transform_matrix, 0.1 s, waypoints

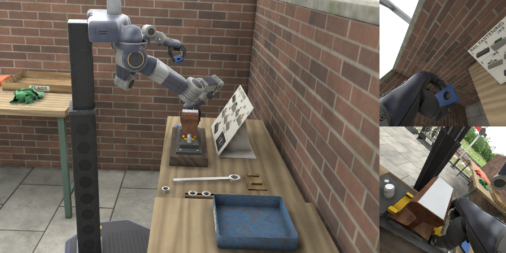R 410 71 128, -1 0 -100, -97 23 1, 40, tips 15 11 124, 15 87 126, 6 45 62, -10 42 56, -22 42 51. L 423 440 387, 34 23 -91, -94 4 -34, 38, tips 16 -19 124, 24 -72 126, 6 -72 125, -10 -43 56, -22 -42 51. Base. Camera -83 -1739 820, 25 90 -36, 97 -25 5
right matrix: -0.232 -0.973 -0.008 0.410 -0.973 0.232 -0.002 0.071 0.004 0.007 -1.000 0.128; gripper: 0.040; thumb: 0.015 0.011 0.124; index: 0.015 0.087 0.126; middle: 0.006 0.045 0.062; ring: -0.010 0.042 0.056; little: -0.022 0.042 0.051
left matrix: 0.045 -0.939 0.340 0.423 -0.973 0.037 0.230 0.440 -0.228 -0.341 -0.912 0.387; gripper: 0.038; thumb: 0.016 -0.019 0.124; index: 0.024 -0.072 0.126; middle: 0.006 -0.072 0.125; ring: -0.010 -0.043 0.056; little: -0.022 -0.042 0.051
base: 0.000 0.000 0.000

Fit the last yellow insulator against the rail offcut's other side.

right matrix: -0.237 -0.971 -0.008 0.409 -0.971 0.237 0.005 0.064 -0.003 0.009 -1.000 0.110; gripper: 0.024; thumb: 0.016 0.028 0.123; index: 0.016 0.069 0.125; middle: 0.006 0.044 0.063; ring: -0.010 0.042 0.057; little: -0.022 0.042 0.050
left matrix: 0.044 -0.941 0.335 0.422 -0.973 0.035 0.226 0.439 -0.224 -0.336 -0.915 0.388; gripper: 0.024; thumb: 0.019 -0.060 0.109; index: 0.022 -0.051 0.119; middle: 0.006 -0.051 0.117; little: -0.021 -0.041 0.052
